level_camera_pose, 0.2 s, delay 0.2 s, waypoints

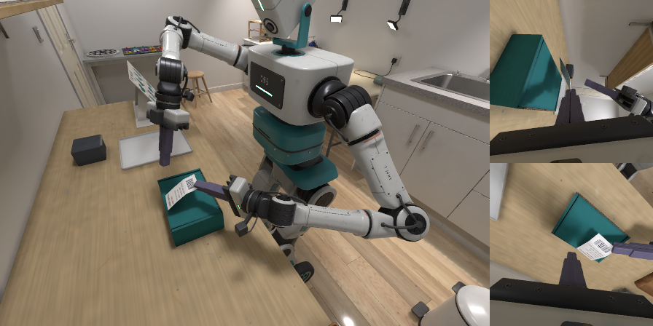R -244 408 532, -20 95 -25, 80 1 -60, 0. L -135 454 474, -86 14 49, -22 -97 -11, 0. Base. Camera 1404, 0 61 79, 100 0 0
R439602383480595475580501440000 L466614369414514549478403489000 B500500500

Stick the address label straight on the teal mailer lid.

R439605378482595474583500444000 L466615374414514549478403489000
